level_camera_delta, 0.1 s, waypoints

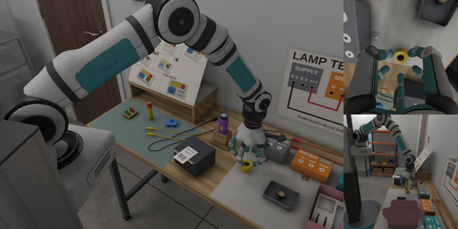R 233 733 716, 0 100 0, -98 0 -19, 60, tips 0 -38 147, 36 -12 146, 22 31 147, -22 31 147, -36 -12 146. Camera 1601, -4 59 80, 100 6 0

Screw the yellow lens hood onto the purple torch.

R500528500501500499490t500505500i496501500m497496500r503496500l504502500
